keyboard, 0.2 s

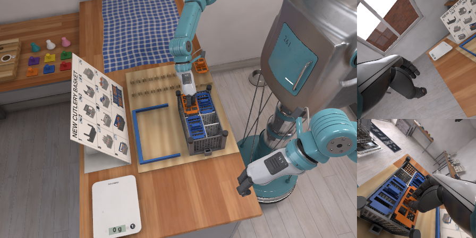R 5 885 687, 1 100 0, 13 0 -99, 6, tips 16 34 125, 21 55 126, 4 57 125. L 155 634 239, 0 100 0, 95 0 33, 40, tips 15 -19 124, 21 -74 125, 4 -74 125. Base. Camera 1027, -4 83 56, 100 5 0

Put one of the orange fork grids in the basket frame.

R> d1 f5 x6 L> x1
